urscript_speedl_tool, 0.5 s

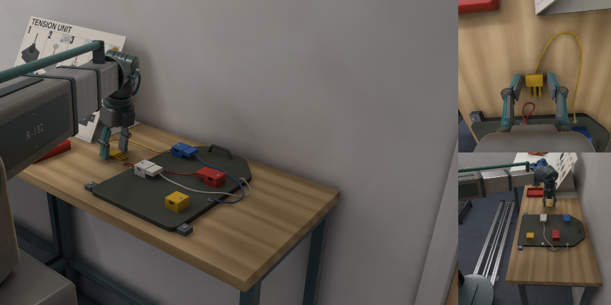R -273 536 1121, -16 98 12, 61 0 79, 48. Camera 556, 2 43 90, 100 -4 0

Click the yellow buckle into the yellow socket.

speedl(in_tool([0.000, 0.000, 0.000, 0.00, 0.00, 0.00]), a=5)
rq_move(234)
